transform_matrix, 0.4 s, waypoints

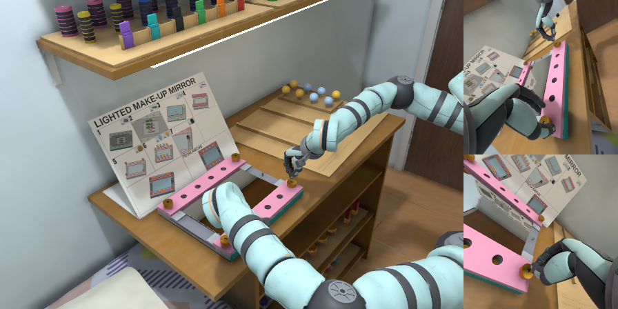R 610 41 73, 0 0 -100, 93 -36 0, 0, tips 21 39 99, 17 46 102, 3 51 104. L 612 320 73, 0 0 -100, -63 77 0, 32, tips 12 -17 104, 17 -62 105, 3 -62 105. Base. Camera 180 838 754, 53 -64 -56, -79 -61 -5
right matrix: 0.361 0.933 0.002 0.610 0.933 -0.361 -0.004 0.041 -0.003 0.003 -1.000 0.073; gripper: 0.000; thumb: 0.021 0.039 0.099; index: 0.017 0.046 0.102; middle: 0.003 0.051 0.104
left matrix: -0.774 -0.633 0.004 0.612 -0.633 0.774 -0.002 0.320 -0.002 -0.004 -1.000 0.073; gripper: 0.032; thumb: 0.012 -0.017 0.104; index: 0.017 -0.062 0.105; middle: 0.003 -0.062 0.105
base: 0.000 0.000 0.000

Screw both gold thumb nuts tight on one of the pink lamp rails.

right matrix: 0.362 0.932 0.001 0.610 0.932 -0.362 -0.004 0.041 -0.003 0.002 -1.000 0.083; gripper: 0.015; thumb: 0.013 0.026 0.105; index: 0.018 0.053 0.105; middle: 0.003 0.053 0.105
left matrix: -0.779 -0.628 0.001 0.612 -0.628 0.779 -0.002 0.320 0.001 -0.002 -1.000 0.083; thumb: 0.013 -0.018 0.104; index: 0.017 -0.061 0.105
base: 0.000 0.001 0.000
